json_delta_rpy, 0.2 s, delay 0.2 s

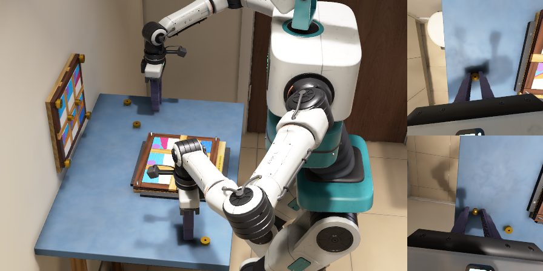R 495 -294 17, 0 0 -100, 0 100 0, 36. L 320 272 18, 0 0 -100, 19 -98 0, 22. Base. Camera 174 1424 1207, 8 -79 -60, -99 -11 1

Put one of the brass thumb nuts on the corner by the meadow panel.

{"right": {"grip": 0.06}, "left": {"grip": 0.10}}
